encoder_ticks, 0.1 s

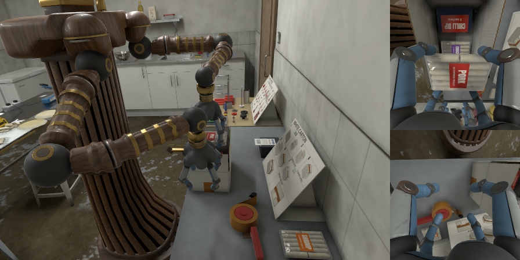R joints 85 70 -101 128 78 -83 -2, 484 -325 962, 0 26 -97, 70 69 18, 104, tips 0 -62 179, 62 0 179, 0 62 179, -62 0 179. L joints 15 89 -102 116 84 -80 -32, 480 -91 1013, 0 0 -100, 70 72 0, 143, tips 0 84 179, 78 8 178, -8 -79 179, -82 -7 179. Torso joints 411. Base. Camera 629 -1102 1544, -18 88 -43, 98 17 -7
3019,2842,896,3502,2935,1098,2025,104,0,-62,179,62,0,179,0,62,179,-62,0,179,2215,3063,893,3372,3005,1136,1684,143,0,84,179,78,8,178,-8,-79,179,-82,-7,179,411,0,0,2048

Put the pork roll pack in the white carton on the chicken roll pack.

3020,2842,895,3501,2935,1099,2024,104,0,-62,179,62,0,179,0,62,179,-62,0,179,2214,3060,891,3371,3001,1138,1685,127,-2,55,177,33,-24,167,25,-36,169,-36,25,169,410,0,0,2048
